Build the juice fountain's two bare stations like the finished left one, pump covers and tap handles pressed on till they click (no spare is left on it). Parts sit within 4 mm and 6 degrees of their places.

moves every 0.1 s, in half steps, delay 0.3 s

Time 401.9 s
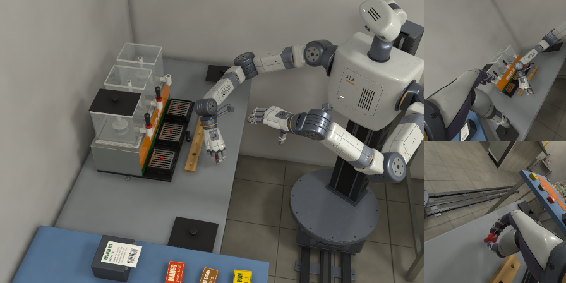C546 R509869574501600500534500406017t515529624i523561625m507561625r490543556l478542550e540819664 L547768516474593524569536437096t515512623i521394624m504394625r487393622l472396602e638782488

hold
hold
hold
hold
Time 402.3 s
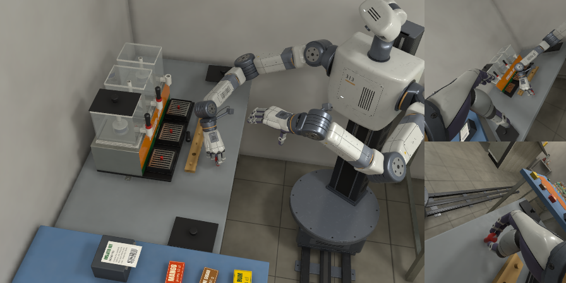C546 R509871574501600500534499406017t515528624i523561625m507561625r490543556l478542550e541820663 L547768516474593524569536437096t515512623i521394624m504394625r487393622l472396602e638782488

hold
R500502500t501507499i500497499m500497499
Rt500501500i500499500m500499500
Rt500498500i500502500m500502500
Rt500496500i500505500m500505500
Rt500493500i500510500m500510500r500499502l500499501
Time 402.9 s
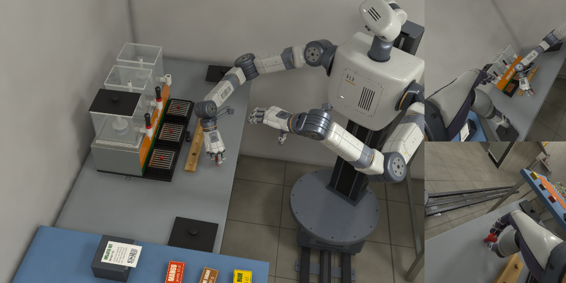C546 R509871574501600500534499406018t515528624i524561625m507561625r490543556l478542550e541820663 L547768516474593524569536437096t515512623i521394624m504394625r487393622l472396602e638782488

R500500500i500509500m500510500r500496503l501498505
Rt500498500i500506500m500506500r500499505l500498504
R500494500r500499504l500498506
R500480500r500501505l500499504
